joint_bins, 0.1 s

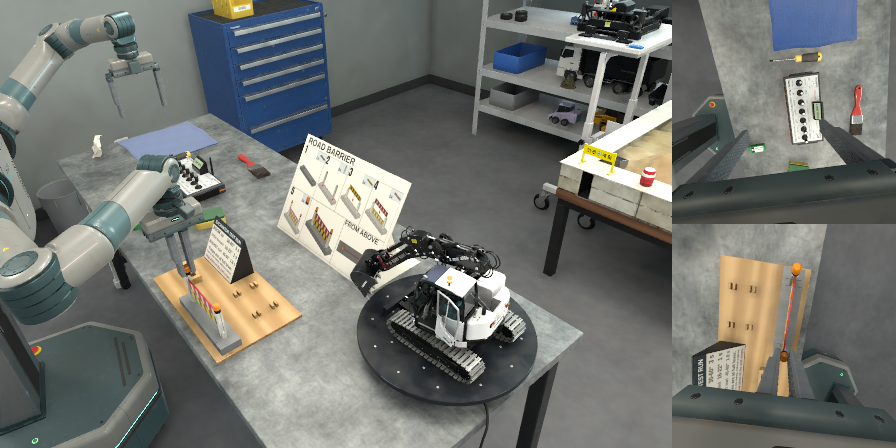R joints 105 77 -96 125 -82 95 -52, 448 -421 139, 0 0 -100, -98 -18 0, 14. L joints 123 51 -97 111 -64 100 -19, 509 276 305, 0 0 -100, 98 18 0, 128. Torso joints 520. Base. Camera 374 -1454 878, 35 76 -55, 89 -45 -6

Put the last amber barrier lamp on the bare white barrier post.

127 126 128 130 128 127 132 0 128 128 128 128 128 128 128 255 128 128 128 128
